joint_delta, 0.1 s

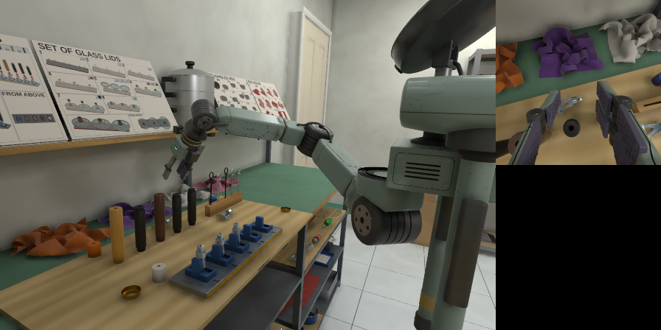R joints 50 111 -77 97 -102 83 67, 858 -14 204, 60 -16 -78, -27 -96 -1, 46. Torso joints 619. Base. Camera 190 706 427, 47 -86 -19, -87 -49 3

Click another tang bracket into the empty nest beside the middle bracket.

R380520436322531582573500 B500500500
